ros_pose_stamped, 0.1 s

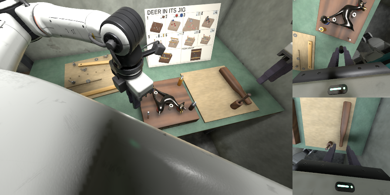R 630 -298 163, 0 -1 -100, 61 -79 0, 44. L 298 153 165, 0 1 -100, -42 -91 -1, 19. Base. Head 25 59. Camera 131 28 541, 46 22 -86, 42 -91 0
right_pose: {position: {x: 0.6296, y: -0.2978, z: 0.1630}, orientation: {x: 0.946, y: 0.324, z: -0.002, w: 0.002}}
right_gripper: {position: 0.0440}
left_pose: {position: {x: 0.2982, y: 0.1527, z: 0.1652}, orientation: {x: -0.977, y: 0.212, z: 0.001, w: 0.004}}
left_gripper: {position: 0.0187}
base: {forward: 0.0000, left: 0.0000, turn_left: 0.000}
head: {pan: 0.436, tilt: 1.034}

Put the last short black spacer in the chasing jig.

right_pose: {position: {x: 0.6295, y: -0.2980, z: 0.1627}, orientation: {x: 0.946, y: 0.324, z: -0.002, w: 0.002}}
left_pose: {position: {x: 0.2940, y: 0.1144, z: 0.1642}, orientation: {x: -0.977, y: 0.212, z: 0.000, w: 0.000}}
left_gripper: {position: 0.0000}
base: {forward: 0.0000, left: 0.0001, turn_left: 0.000}
